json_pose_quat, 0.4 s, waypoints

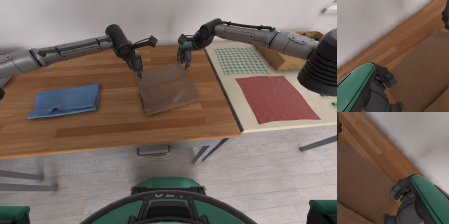R 687 -77 871, -4 6 -100, 90 44 -1, 39, tips 15 20 124, 21 74 125, 4 74 125, -13 74 122, -28 76 109. L 618 134 875, -4 -8 -100, -99 -14 5, 39, tips 15 -20 124, 21 -74 125, 4 -74 125, -13 -74 122, -28 -77 110. Base. Head 0 49. Camera 138 0 1266, 55 0 -84, 0 -100 0
{"right": {"position": [0.687, -0.077, 0.871], "rotation": [0.032, -0.529, -0.848, -0.013], "gripper": 0.039, "thumb": [0.015, 0.020, 0.124], "index": [0.021, 0.074, 0.125], "middle": [0.004, 0.074, 0.125], "ring": [-0.013, 0.074, 0.122], "little": [-0.028, 0.076, 0.109]}, "left": {"position": [0.618, 0.134, 0.875], "rotation": [0.044, 0.755, -0.655, 0.009], "gripper": 0.039, "thumb": [0.015, -0.020, 0.124], "index": [0.021, -0.074, 0.125], "middle": [0.004, -0.074, 0.125], "ring": [-0.013, -0.074, 0.122], "little": [-0.028, -0.077, 0.110]}, "base": [0.000, 0.000, 0.000], "head": [-0.001, 0.850]}

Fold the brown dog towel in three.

{"right": {"position": [0.690, -0.076, 0.873], "rotation": [0.031, -0.528, -0.849, -0.013], "gripper": 0.038, "index": [0.021, 0.072, 0.125], "ring": [-0.013, 0.073, 0.122]}, "left": {"position": [0.623, 0.137, 0.877], "rotation": [0.042, 0.755, -0.655, 0.009], "gripper": 0.040, "little": [-0.028, -0.076, 0.110]}, "head": [-0.003, 0.848]}
